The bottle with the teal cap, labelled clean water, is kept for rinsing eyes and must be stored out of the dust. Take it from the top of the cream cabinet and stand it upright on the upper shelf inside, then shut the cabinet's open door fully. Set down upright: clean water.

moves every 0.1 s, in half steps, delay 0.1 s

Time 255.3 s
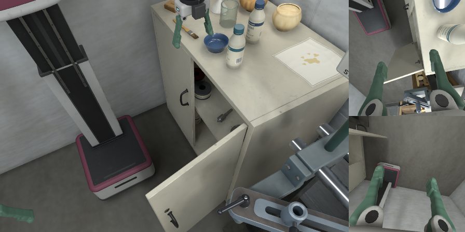C554 R391643274500600500411500455100e367594329 L503619403500600500590500545100e495548462

hold
L508514502499506498500
L519534505496516493500
L535552508495530485500
L551564510498544475500
L558566507506550466500
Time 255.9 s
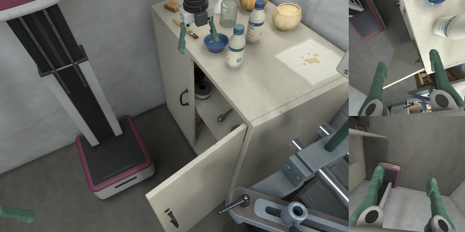C554 R391643274500600500411500455100e367594329 L509628404508600497596493528100e493562466

L559556504518550459500
L556542499531548456500
L548530497545544457500
L538520495556538462500
L530512495565530470500
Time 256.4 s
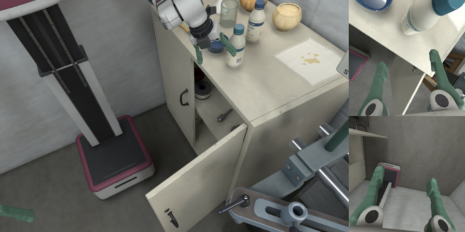C554 R391643274500600500411500455100e367594330 L524641404543590511589460478100e475606453

L522504495569522477500
L514494495574516484500
L508488494576512493500
L501484494572508499500
L497484495563504503500
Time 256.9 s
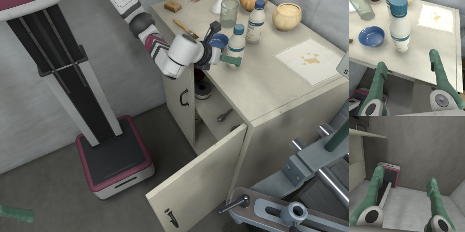C554 R391643274500600500411500455100e367594330 L528640403558561554577479440100e462618423

L495488497544500504500
L496492499526498504500
L500496502512498503500
L500498502
hold
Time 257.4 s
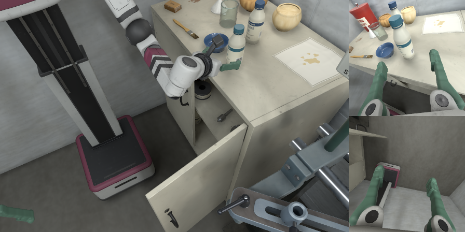C554 R391643274500600500411500455100e367594329 L527638402556544570578501437100e461616412

hold
L514510526500500498492
L530520554
L542524574498502500500
L551526580
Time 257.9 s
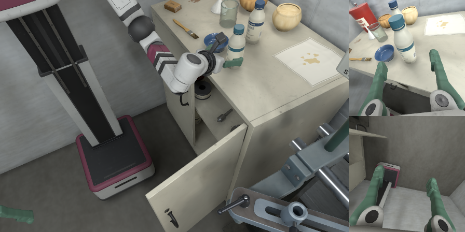C554 R391644273500600500411500455100e367594329 L532641410557543570578500437098e463617417

L552524576
L548518565
L535512545
L521508525
L510502511
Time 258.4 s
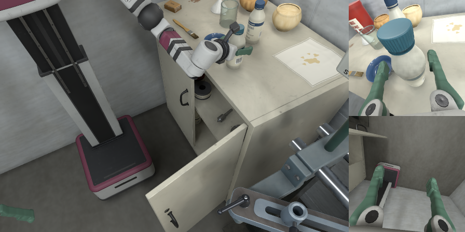C554 R391643274500600500411500455100e367594329 L544646427557544569577500436092e469615430

hold
hold
hold
L500500500500500500460
hold
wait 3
